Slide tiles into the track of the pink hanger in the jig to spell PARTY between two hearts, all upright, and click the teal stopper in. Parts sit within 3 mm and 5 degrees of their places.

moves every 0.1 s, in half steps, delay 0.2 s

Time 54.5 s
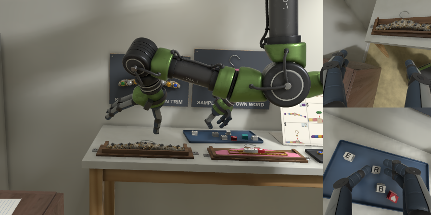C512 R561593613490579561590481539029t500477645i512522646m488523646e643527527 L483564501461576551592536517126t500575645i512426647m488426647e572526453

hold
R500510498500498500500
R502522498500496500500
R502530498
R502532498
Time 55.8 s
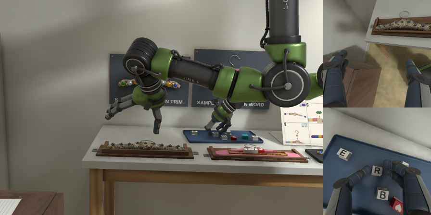C512 R561600614489579561589481541029t500477645i512522646m488522646e641527528 L483564501461576551592536517126t500575645i512426647m488426647e572526453

Rt500501500i500499500m500499500
Rt500504499i500497499m500497499
Rt500506498i500496499m500495499
hold
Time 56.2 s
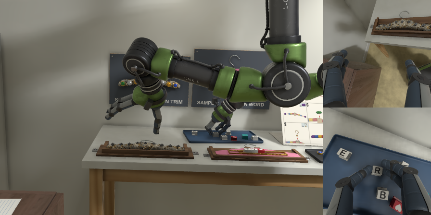C512 R561600614489579561589481541021t500481645i512518646m488519647e641527528 L483564501461576551592536517126t500575645i512426647m488426647e572526453

Ri500497499m500494498
Rt500504499i500498499
Rm500493498
hold
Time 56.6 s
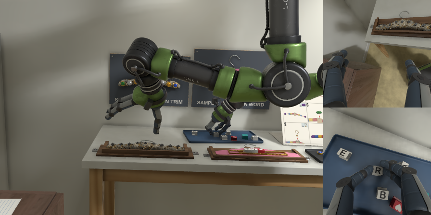C512 R561600614489579561589481541016t500483645i512514645m488519647e641527528 L483564501461576551592536517126t500575645i512426647m488426647e572526453

Ri500499500
hold
R500494498
R500484498
R501474494
R503462486498504502500
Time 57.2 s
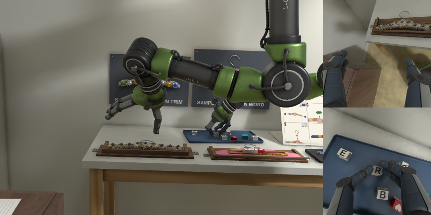C512 R561599614489579561589481541016t500483645i512513645m488518647e641527528 L483564501461576551592536517126t500575645i512426647m488426647e572526453

R505454466496506497500
R504446440495508493500
R506444407496510487500
R509444380495510483500
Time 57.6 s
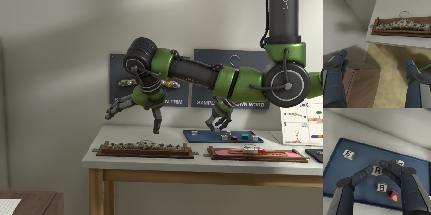C512 R562593610491580560590481539016t500483645i512513645m488518647e643527526 L483564501461576551592536517126t500575645i512426647m488426647e572526453

R513456360492512486500
R517476350485516491500
R519504349480516498500
R521526349477514502500
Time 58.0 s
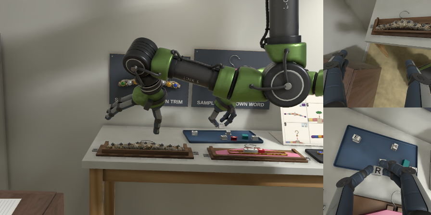C512 R563585590501582557590475534016t500483645i512513645m488518647e651526521 L483564501461576551592536517126t500575645i512426647m488426647e572526453

R523540360481510504500
R522542378485504503500
R519538404491500504500
R515528432493500503500
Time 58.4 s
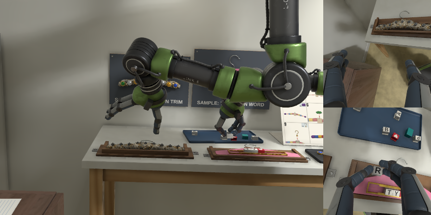C512 R567589565505588547593479530016t500483645i512513645m488518647e662525520 L483564501461576551592536517126t500575645i512426647m488426647e572526453

R510518459
hold
R502504492498500502500
hold
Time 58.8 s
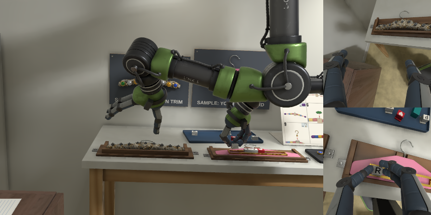C512 R569593553504589545593481530016t500483645i512513645m488518647e667524523 L483564501461576551592536517126t500575645i512426647m488426647e572526453

hold
hold
R500504500
R498510502
R498512500501498504500
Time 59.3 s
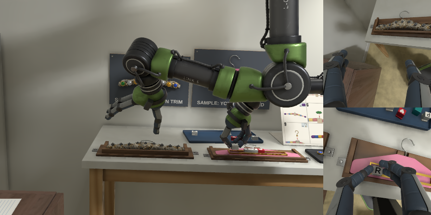C512 R569594553503590544593482531016t500483645i512513645m488518647e668524523 L483564501461576551592536517126t500575645i512426647m488426647e572526453

R502508500500498510500
R504504501502500513500
R506502503504500511500
R506502503509502508500
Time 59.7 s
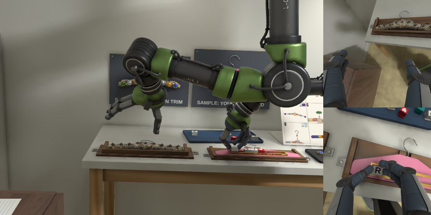C512 R568596553501590544594484531016t500483645i512513645m488518647e668524522 L483564501461576551592536517126t500575645i512426647m488426647e572526453

R504502499515502509500
R503502496518502510500
R503502494520500510500t500503499m500494498
Rt500501500m500498500
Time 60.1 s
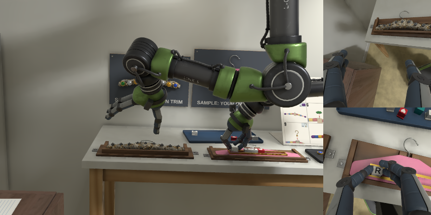C512 R569596554496588548595488530016t500483645i512513645m488518647e671523523 L483564501461576551592536517126t500575645i512426647m488426647e572526453

R503500496507500503500t500499500i500501500m500501500
Rt500498500i500502500m500502500
Rt500497500i500504500m500503500
Rt500496500i500504500m500504500
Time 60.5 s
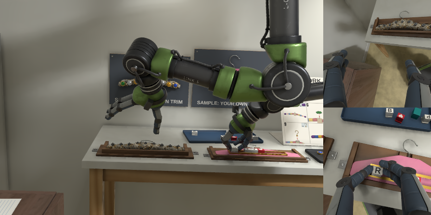C512 R569596553492583555595490529017t500483645i512513645m488519647e672522525 L483564501461576551592536517126t500575645i512426647m488426647e572526453

Ri500505501m500503500
Rt500497500i500505501m500501500
R500498500i500505501
R498496500500500492500
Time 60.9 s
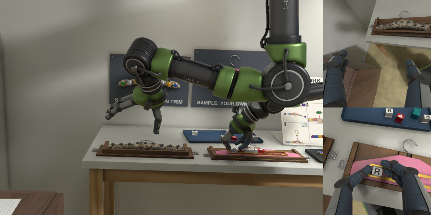C512 R569596553492583556595490528024t500479645i512517645m488523647e672522525 L483564501461576551592536517126t500575645i512426647m488426647e572526453

R498492500500500482500
R496488499501500476500i500502501
R496488499501500474500
R498490498501500474500
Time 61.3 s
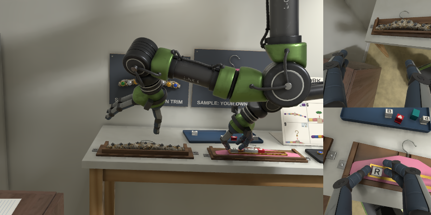C512 R569596553496583556595486528028t500477645i512521646m488523647e671523525 L483564501461576551592536517126t500575645i512426647m488426647e572526453

R502492498499500473500
R504494499499500473500
R506496499501500474500
R515498499
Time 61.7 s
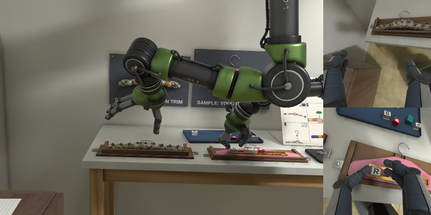C512 R569594553509582556591471528029t500477645i512523647m488523647e664525525 L483564501461576551592536517126t500575645i512426647m488426647e572526453

R518498500500500490500
R516500499
hold
R506500499
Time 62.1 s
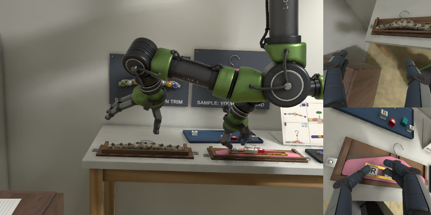C512 R571594553518581556587460528029t500477645i512523647m488523647e661525526 L483565501461576551592536517126t500575645i512426647m488426647e572526453

hold
hold
hold
R513502498
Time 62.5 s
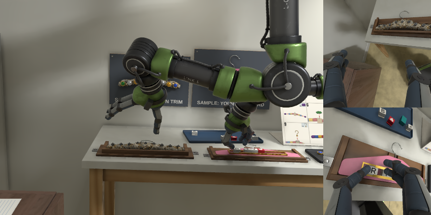C512 R572594553519581556587460528029t500477645i512523647m488523647e661525525 L483564501461576551592536517126t500575645i512426647m488426647e572526453

R525504499
R535504499
R538502501
R536500501
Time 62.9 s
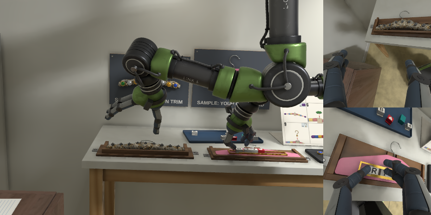C512 R574594553519581556587460528029t500477645i512523647m488523647e663525525 L483565501461576551592536517126t500575645i512426647m488426647e572526453

R533500500
R523500498
hold
hold
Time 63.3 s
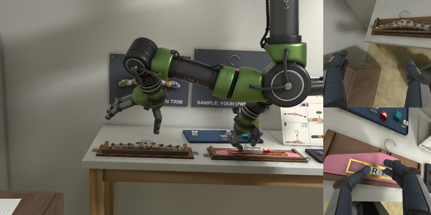C512 R580594553519581556587460529029t500477645i512523647m488523647e668524525 L483564501461576551592536517126t500575645i512426647m488426647e572526453

hold
hold
R500496500t500501500i500498499m500498499
R498490502t500504499i500496499m500495499
R494480511502500502500t500501500i500499500m500499500
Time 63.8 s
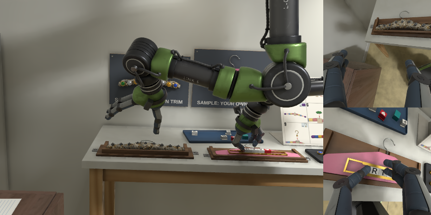C512 R581594553519581556587460528029t500477645i512523647m488523647e670523525 L483564501461576551592536517126t500575645i512426647m488426647e572526453

R493472527504502503500t500503499i500497499m500497499
R490460559506504503500t500500501i500500501m500499500
R489450589509506504500t500503499i500497499m500497499
R490450622516508503500t500500501i500500501m500500501
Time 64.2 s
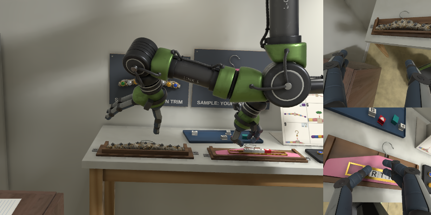C512 R580591556519580557588460528024t500479644i512520646m488519646e670523525 L483564501461576551592536517126t500575645i512426647m488426647e572526453

R492460645522508504500t500502500i500498500m500499500
R493480660527506509500t500499501i500501501m500501501
R498502667528502514500
R500524665527500519500
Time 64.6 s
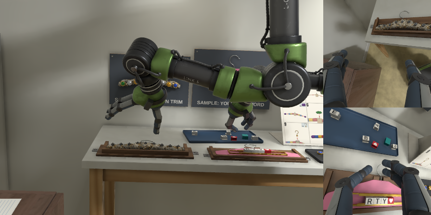C512 R578583577519576562590461520021t500481645i512519646m488519646e665524520 L483564501461576551592536517126t500575645i512426647m488426647e572526453

R504538660522500521500
R505544644519500520500
R505540623513500517500
R503532588510500510500
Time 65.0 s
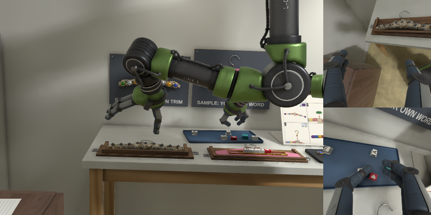C512 R577587605512568572594468515023t500480645i512520647m488519647e656526517 L483564501461576551592536517126t500575645i512426647m488426647e572526453

R503522558507500505500
R501512529
hold
R502500502
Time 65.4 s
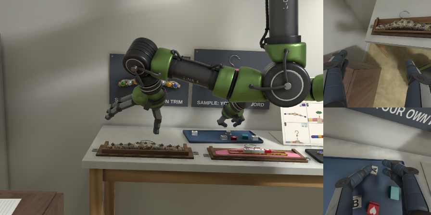C512 R578593621509565576595472513023t500480645i512520647m488519647e648527521 L483565501461576551592536517126t500575645i512426647m488426647e572526453

hold
hold
hold
R498510500
R496522501
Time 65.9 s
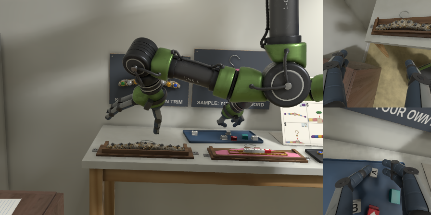C512 R578593622508564576595473513023t500480645i512520647m488519647e647527522 L483564501461576551592536517126t500575645i512426647m488426647e572526453

R498530502
R498530500
R500524498
R500518498
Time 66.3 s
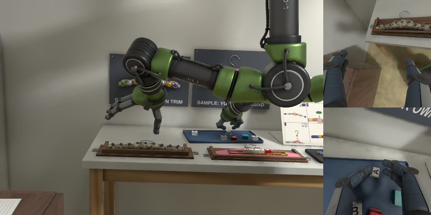C512 R577597622509564576595472513023t500480645i512520647m488519647e646527523 L483564501461576551592536517126t500575645i512426647m488426647e572526453

hold
hold
hold
Rt500504500i500495500m500495500
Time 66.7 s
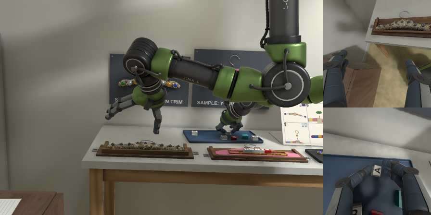C512 R577600622508564576595473513023t500480645i512520647m488519647e645527524 L483564501461576551592536517126t500575645i512426647m488426647e572526453

Rt500505500i500494500
Rt500505500m500494500
Rt500502499i500498499m500498499
Rt500505498i500496498m500495498
Rt500506498i500495498m500495498
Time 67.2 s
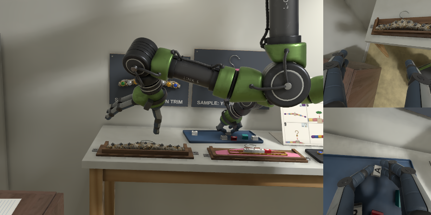C512 R577600622508564576595473513014t500484646i512514647m488515647e645527524 L483564501461576551592536517126t500575645i512426647m488426647e572526453

hold
Rm500495498
Rm500494498
Rm500493498
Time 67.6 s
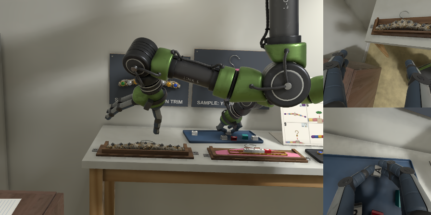C512 R577600622508564576595473513009t500487645i512510645m488515647e645527524 L483564501461576551592536517126t500575645i512426647m488426647e572526453

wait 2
R500490498500498500500
R500480498502498502500
R501470494503498507500
R502466490505500515500
R500466482507500528500
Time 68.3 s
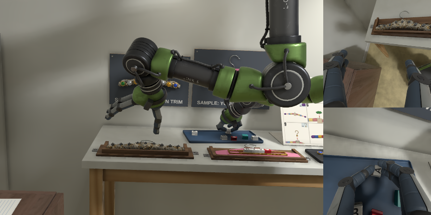C512 R577598622507564576595473513009t500486645i512510645m488515647e645527524 L483564501461576551592536517126t500575645i512426647m488426647e572526453

R497470473510502541500
R496476467512506545500
R497478465512510545500
R497480465510514543500
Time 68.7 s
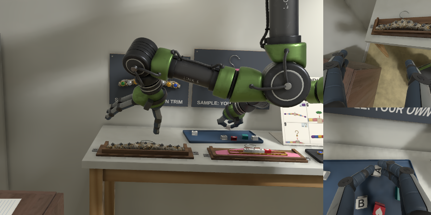C512 R576593619497562579599490512009t500486645i512510645m488515647e650526519 L483564501461576551592536517126t500575645i512426647m488426647e572526453

R499480461509520538500
R500480459507524538500
R498478459506524532500
R497480461503526525500
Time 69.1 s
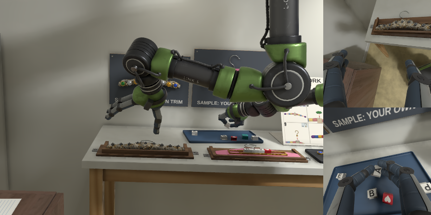C512 R575589613490555583599514503009t500486645i512510645m488515647e656525514 L483564501461576551592536517126t500575645i512426647m488426647e572526453

R499482463502528519500
R499484455499534516500
R495484444497540514500
R489484429492546509500
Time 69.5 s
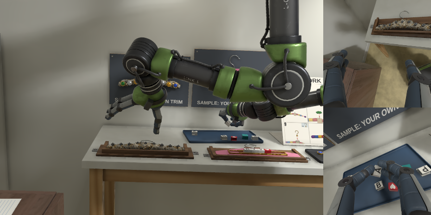C512 R575586606495552585595529488009t500486645i512510645m488515647e660525515 L483564501461576551592536517126t500575645i512426647m488426647e572526453

R488488416487550502500
R486494404482554497500
R486502393477558491500
R485512387472566486500
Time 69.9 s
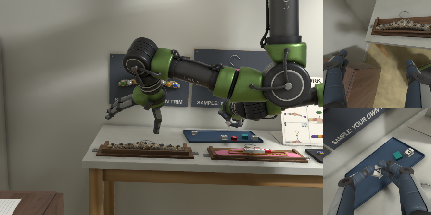C512 R573583594515556582587532462009t500486645i512510645m488515647e659526521 L483564501461576551592536517126t500575645i512426647m488426647e572526453

R484520383469570482500
R484528383466574477500
R483532389462576474500
R484532403464572477500
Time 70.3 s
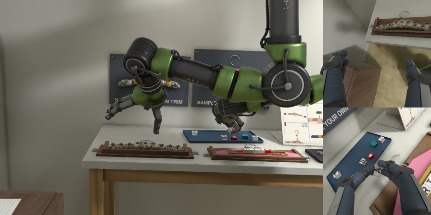C512 R572586575547564560568517429009t500486645i512510645m488515647e643527526 L483564501461576551592536517126t500575645i512426647m488426647e572526453

R485528418469562482500
R490522437476548487500
R494516456485534493500
R499508475491520496500
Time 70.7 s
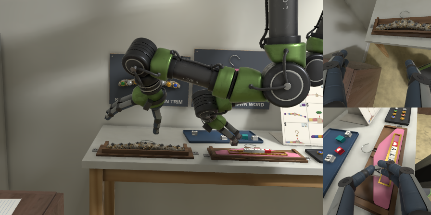C512 R569592557573565523536493407009t500486645i512510645m488515647e618523526 L482565501461576551592536517126t500575645i512426647m488426647e572526453

hold
R503500496
hold
hold
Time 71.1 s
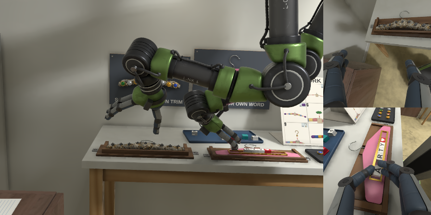C512 R569593552577563511525487404009t500486645i512510645m488515647e609520527 L483564501461576551592536517126t500575645i512426647m488426647e573526453

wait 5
R504506503500502500500
R504512503i500499500m500492497
R504514503
R502510500
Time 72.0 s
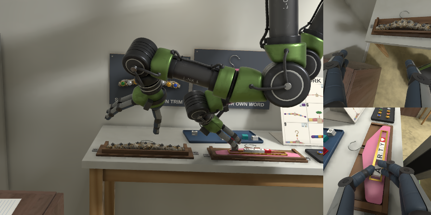C512 R569594552577563511524487404009t500486645i512510645m488515647e609520527 L483564501461576551592536517126t500575645i512426647m488426647e572526453

R503506496
R501502494498500502500
R503502496490500500500
R502502500484500501500
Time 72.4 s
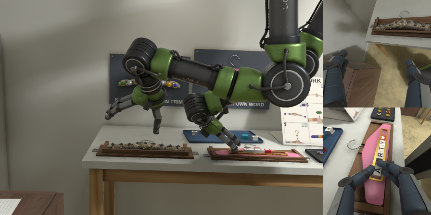C512 R569596552577563510524487404008t500486645i512509645m488514647e608520527 L482565501461576551592536517126t500575645i512426647m488426647e572526453

R503504505478502500500
R503504505478502500500t500503499m500494498
R501502504484500501500t500501500m500498499
Rt500499500i500501500m500501500
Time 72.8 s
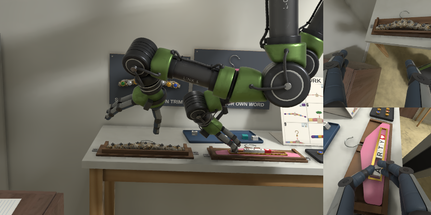C512 R569597552577564503523478405008t500486645i512509645m488514647e608520528 L483565501461576551592536517126t500575645i512426647m488426647e572526453

Rt500498500i500503500m500502500
Rt500496500i500504500m500503500
Rt500496500i500505500m500504500
Ri500505500m500503500
